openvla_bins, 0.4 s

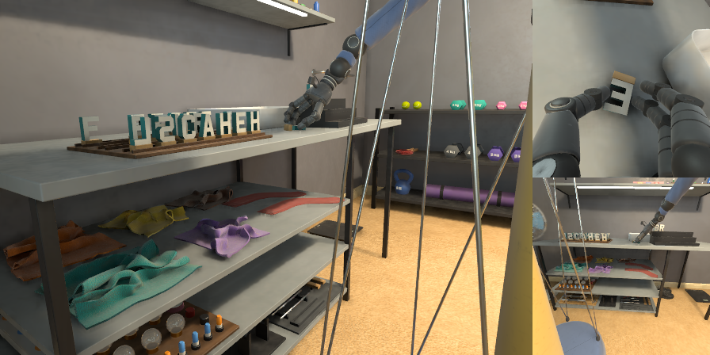R 114 -203 1308, -62 78 -7, -53 -36 77, 42, tips 0 -30 177, 15 40 178, -15 29 179. Base. Camera 906, -2 -98 -21

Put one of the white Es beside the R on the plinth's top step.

128 128 128 128 128 128 55 128 129 129 128 128 128 128 122 128 128 128 128
